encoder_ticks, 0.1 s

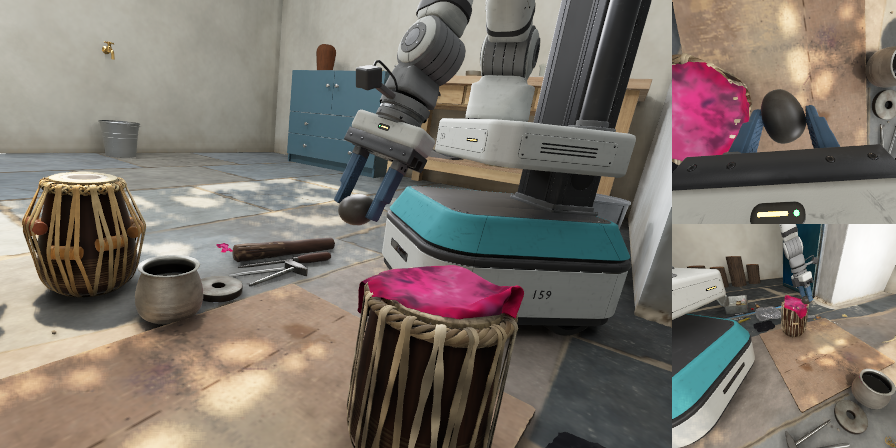R joints -49 49 108 -66 13 -108, 471 399 325, 35 8 -93, 62 -77 17, 50. Torso joints 59. Camera 587 908 433, -16 -95 -26, -98 14 10
1493,2611,3274,1294,2198,819,50,59

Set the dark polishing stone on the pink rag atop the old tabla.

1433,2599,3255,1425,2210,682,41,59
